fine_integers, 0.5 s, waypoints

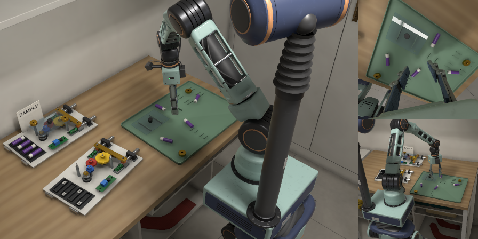R 483 -147 89, -6 -5 -100, 68 -73 -1, 60. Base. Camera -357 794 1068, 50 -58 -64, -75 -66 0
48313,-14673,8916,29023,11417,-1123,5973,0,0,0

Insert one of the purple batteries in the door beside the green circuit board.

50424,-30923,6736,30714,5852,-1279,5973,11,1,-1
